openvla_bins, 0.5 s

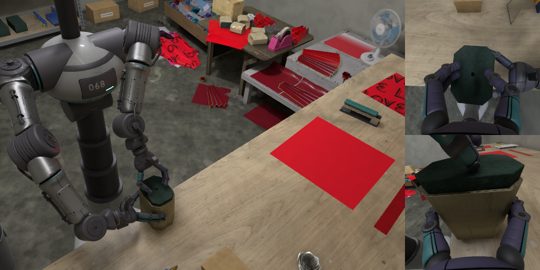R -134 182 920, 74 -19 65, 63 56 -55, 83, tips 0 -53 94, 8 52 95, -8 52 95. L -116 130 886, 36 89 29, -78 46 -43, 32, tips 0 22 96, 8 -21 97, -8 -22 97. Camera 827, 7 -74 -67

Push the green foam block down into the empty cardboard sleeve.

128 128 128 128 128 128 241 128 128 128 128 128 128 128 128 128 129 115 116 128 128 128 108 128 126 127 128 128 128 128 128 128
